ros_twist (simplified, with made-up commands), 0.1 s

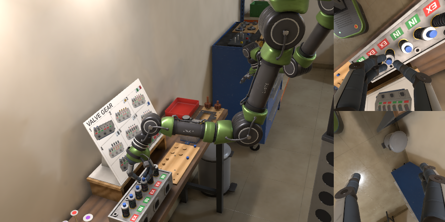R 559 -413 959, 27 -10 -96, 96 -1 27, 126, tips 0 -75 146, 12 74 147, -12 74 147. L 428 561 990, -2 -4 -100, 37 93 -4, 13, tips 0 17 145, 12 -15 147, -12 -11 146. Base. Camera -413 1164 1867, 64 -58 -50, -70 -71 -8

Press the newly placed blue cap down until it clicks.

right_twist: {linear: {x: 0.000, y: 0.000, z: 0.000}, angular: {x: 0.00, y: 0.00, z: 0.00}}
right_gripper: {position: 0.126}
right_thumb: {thumb_x: 0.000, thumb_y: 0.000, thumb_z: 0.000}
right_index: {index_x: 0.000, index_y: 0.000, index_z: 0.000}
right_middle: {middle_x: 0.000, middle_y: 0.000, middle_z: 0.000}
left_twist: {linear: {x: 0.000, y: -0.003, z: 0.015}, angular: {x: 0.00, y: 0.00, z: 0.00}}
left_gripper: {position: 0.016}
left_thumb: {thumb_x: 0.000, thumb_y: 0.000, thumb_z: 0.000}
left_index: {index_x: 0.000, index_y: 0.000, index_z: 0.000}
left_middle: {middle_x: 0.000, middle_y: 0.000, middle_z: 0.000}
cmd_vel: {linear: {x: 0.000, y: 0.000}, angular: {z: 0.00}}
